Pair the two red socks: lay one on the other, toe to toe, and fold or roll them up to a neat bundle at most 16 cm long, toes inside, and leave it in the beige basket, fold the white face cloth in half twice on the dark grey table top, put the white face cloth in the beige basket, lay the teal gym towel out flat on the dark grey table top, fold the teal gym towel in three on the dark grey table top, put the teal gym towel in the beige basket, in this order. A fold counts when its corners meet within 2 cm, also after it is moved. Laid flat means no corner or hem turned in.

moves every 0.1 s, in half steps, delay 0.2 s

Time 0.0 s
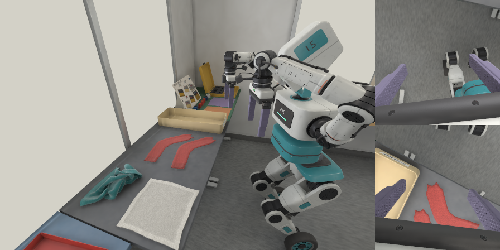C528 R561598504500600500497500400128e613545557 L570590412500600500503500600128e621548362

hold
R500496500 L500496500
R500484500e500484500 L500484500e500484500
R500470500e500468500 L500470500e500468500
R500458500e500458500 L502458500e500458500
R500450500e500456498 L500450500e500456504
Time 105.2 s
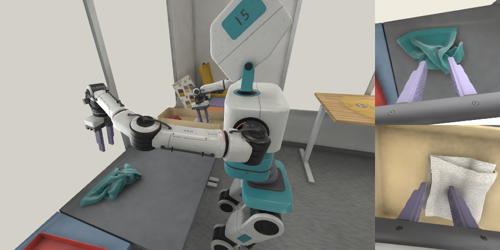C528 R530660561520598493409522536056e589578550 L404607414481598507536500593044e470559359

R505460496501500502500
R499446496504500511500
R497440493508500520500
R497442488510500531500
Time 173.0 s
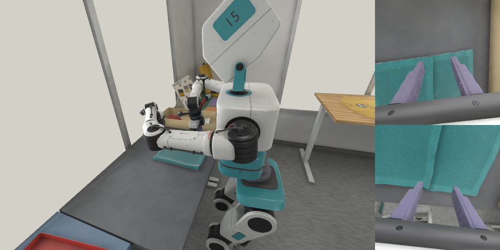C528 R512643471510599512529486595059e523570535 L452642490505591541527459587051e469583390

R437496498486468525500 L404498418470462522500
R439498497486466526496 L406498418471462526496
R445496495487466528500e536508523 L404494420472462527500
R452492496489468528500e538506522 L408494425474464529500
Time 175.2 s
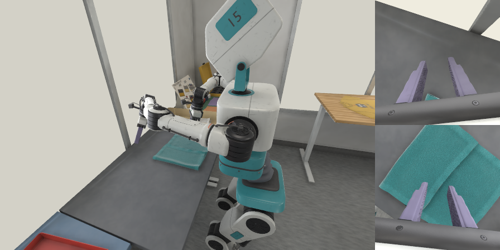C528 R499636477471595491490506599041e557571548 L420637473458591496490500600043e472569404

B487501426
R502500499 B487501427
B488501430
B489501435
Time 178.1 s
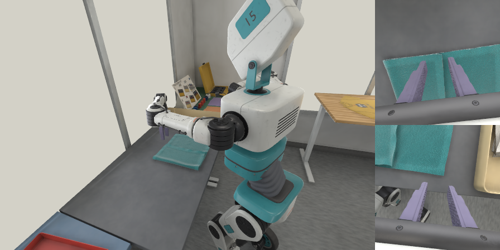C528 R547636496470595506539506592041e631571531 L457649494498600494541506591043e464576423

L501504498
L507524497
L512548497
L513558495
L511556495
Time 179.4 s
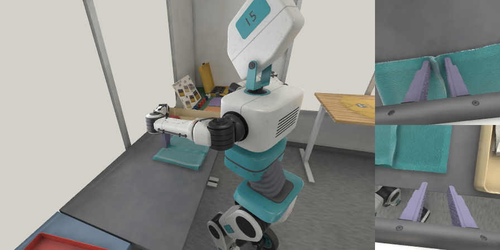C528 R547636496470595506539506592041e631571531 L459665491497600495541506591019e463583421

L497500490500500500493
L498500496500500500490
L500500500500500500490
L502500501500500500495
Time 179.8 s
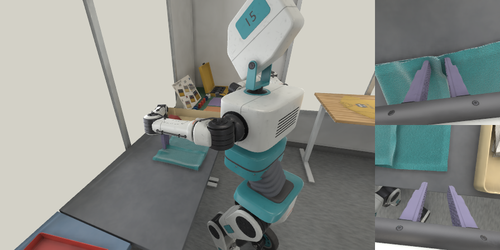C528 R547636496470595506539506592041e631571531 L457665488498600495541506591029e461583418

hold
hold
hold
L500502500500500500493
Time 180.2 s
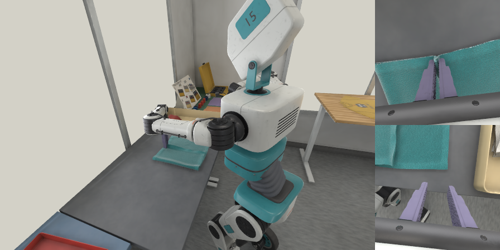C528 R547636496470595506539506592041e631571531 L457665488498600495541506591007e461583418

hold
hold
L502502504500500500504
L503502510500500500514
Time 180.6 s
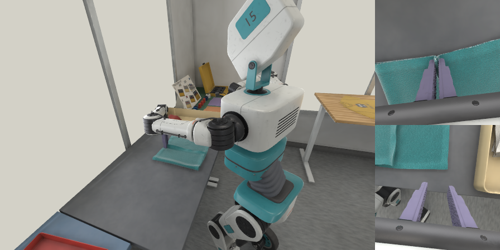C528 R547636496470595506539506592041e631571531 L457665488498600495541506591006e461583418

L505502511
L503502510
L503502507
L502500504500500500497
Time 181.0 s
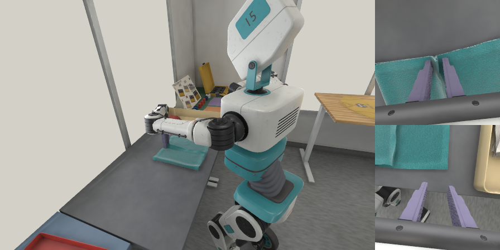C528 R547636496470595506539506592041e631571531 L458665490498600495541506591021e462583420

L500486500500500500509
L500474500501500498504
L498480499
L500492497500500500490
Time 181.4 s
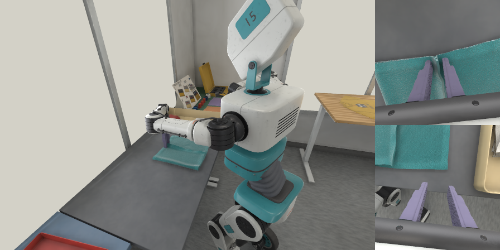C528 R547636496470595506539506592041e631571531 L458663490498600495541506591021e462582420

L498498496500500500490
L498500496500500500482
L498500496
L498500496
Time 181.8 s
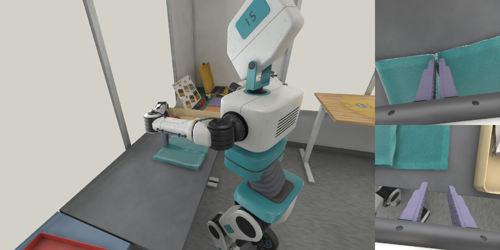C528 R547636496470595506539506592041e631571531 L458661490498600495541505591006e462582419

L498498496
L498496499
hold
hold
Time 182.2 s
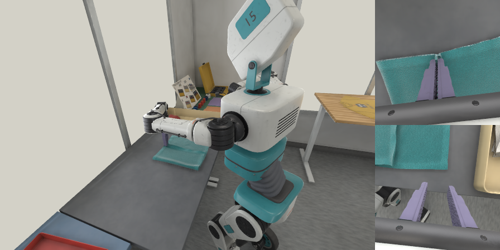C528 R547636496470595506539506592041e631571531 L458661489498600495541505591003e461582418

L502500501
hold
hold
R481506479499500494500
R457512457497500488500
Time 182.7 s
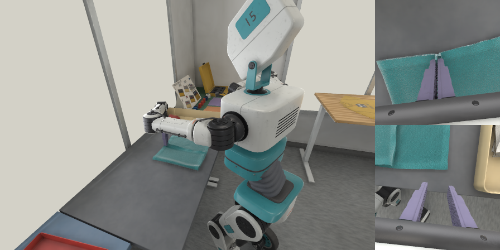C528 R547636496470595506539506592041e631571531 L458660489498600495541505591003e461581418

R437516437494500481500
R426522425494502478500
R427534423495502479500e348506468
R431548428494500481500e371514457
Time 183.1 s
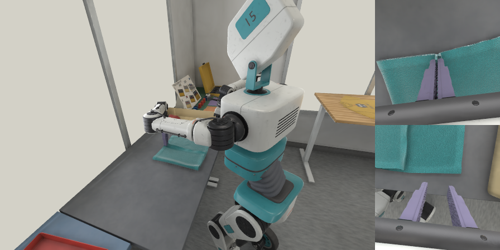C528 R536639486480598503539505592041e613570532 L458660489498600495541505591003e461581418

R438558436494500484500 Le500500500
R445566443496500485500
R459568461497500490500
R479570478498500496500
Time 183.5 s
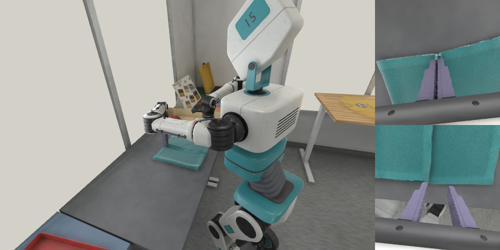C528 R522650471496600500541502591041e583573523 L458660489498600495541505591003e461582418

R490556493
R498540499
R500520500
hold
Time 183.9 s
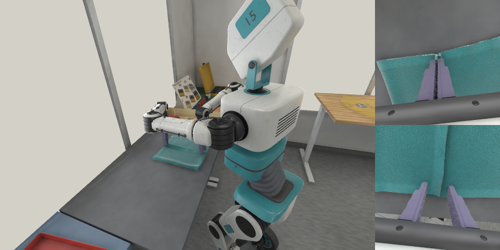C528 R518663466500600498541502591041e573581517 L458661489498600495541505591003e461581419

R502502501500500500497
R502502501500500500509
hold
hold
hold
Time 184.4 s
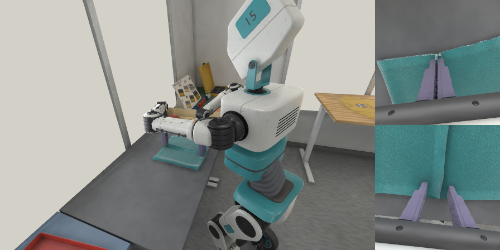C528 R518665467499600498541502591041e573583517 L458660489498600495541505591003e461581419

hold
hold
R497500493500500500490
R494500488500500500490
R493500485500500500490
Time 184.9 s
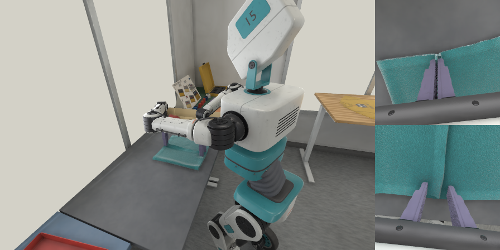C528 R518665467499600498541502591040e573583517 L458660489498600495541505591003e461581419

R495500487
R495500487500500500490
R495500487500500500490
R497500490500500500490
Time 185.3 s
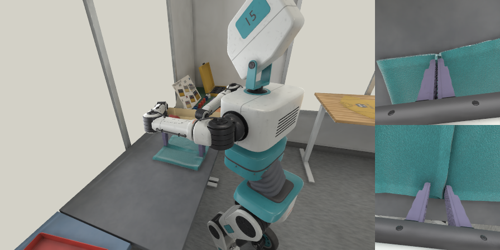C528 R516665464499600498541502591030e571583515 L458660489498600495541505591003e461581419

R498498496500500500490
R498486499500500500493
R498476499500500500495
R500484497
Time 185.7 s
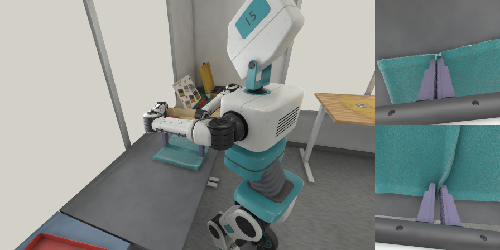C528 R516664462499600498541502591010e570583514 L458660489498600495541505591003e461581419

R498494499
hold
hold
hold
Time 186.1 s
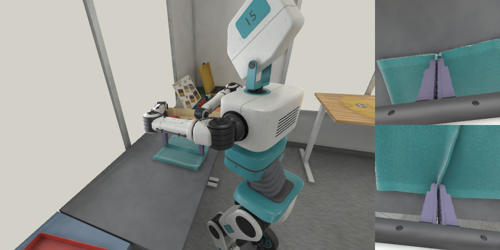C528 R515661461499600498541502591004e570581514 L458660489498600495541505591003e461581419

R500474497501500498500 L500472500503500500500
R499448494 L498444496507500497500
R494432484503498500500 L493426485507500497500
R488428472 L487422471505500496500
R481430457501500498500e484478488 L480422456e477458449
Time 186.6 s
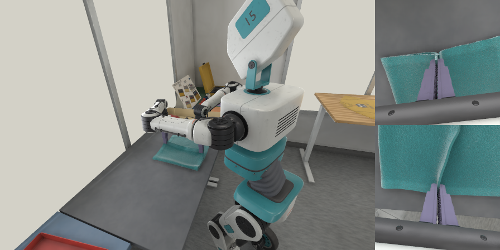C528 R515655461499600499541501591004e569578514 L458654489499600498541503591003e460578416

R477436449500502500500e467474467 L476430444
R475446443498500503500e468472465 L474442437
R473460439493500507500 L472456433
R473482439489500512500 L471482435
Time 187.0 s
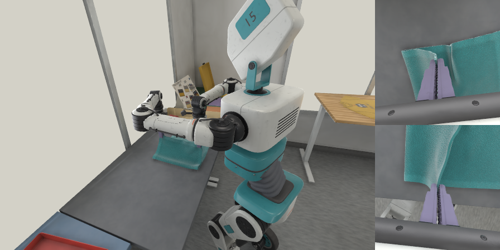C528 R512640453499600499541501591004e563571508 L454638480500600500541500591003e454570405

R474498444492500514500 L471502440
R482522460496500512500 L481534457
R492542484499500509500 L491558481
R511550523503500500500 L510562524
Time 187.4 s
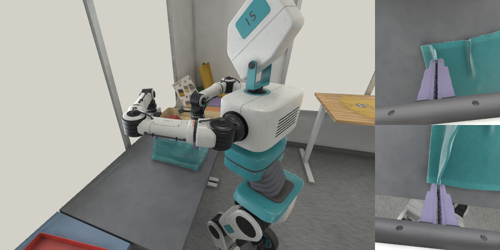C528 R505636438490599494540509591003e558570502 L447634465500600500541500591003e450570389

R525548555505500489500 L526550560
R530544571506500485500 L534544576
R532542572506500485500 L532542575
R527544561505500489500 L528538564
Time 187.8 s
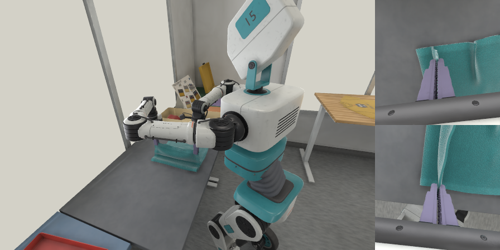C528 R507645443492600496541507591003e560574504 L449645470501600500541500591003e451574395

R523546551503500495500 L524534552e521512550
R518546537 L518536537
R513546527 L512538528
R507542517 L507538517
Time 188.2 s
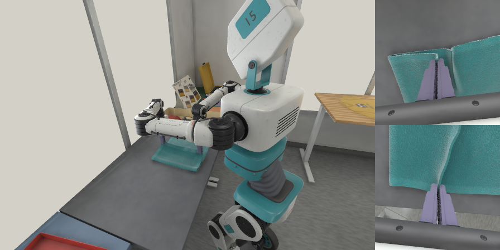C528 R513655456500600499541501591003e565577510 L455653484500600499541501591003e456578410

R506534512 L503532512
R502518504 L504520505
hold
R500502500
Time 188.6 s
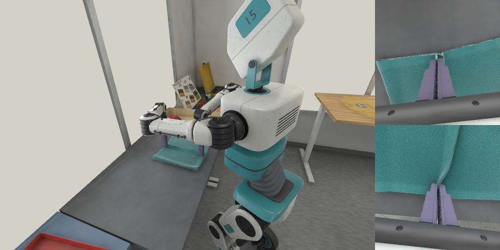C528 R515664461500600500541500591004e568582513 L457661488500600500541500591003e459582414

hold
R502502501501500498519 L499500502500500500521
R504500508 L503498510
R507500517504500498540 L507498517500500500540
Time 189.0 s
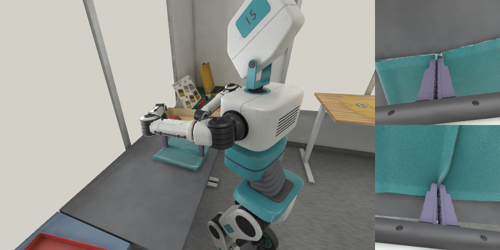C528 R515664461500600500541500591004e568582513 L458662488500600500541500591003e459582414

R510500524506500499540 L509498521500500500540
R509498521504500498536 L510500520500500500540
R505498513 L505508511496500502528
R501498506503500500500 L500514503492500504500
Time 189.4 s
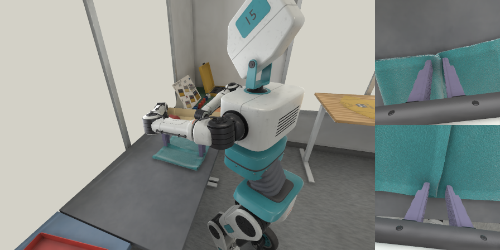C528 R517664465501600503541497591044e569581514 L459662492500600500541500591032e461582418

R500486503 L498516499492500504500
R500472500 L500514500495500504520
R500468503498500499500 L502510504
R502470504 L505504511500500500514
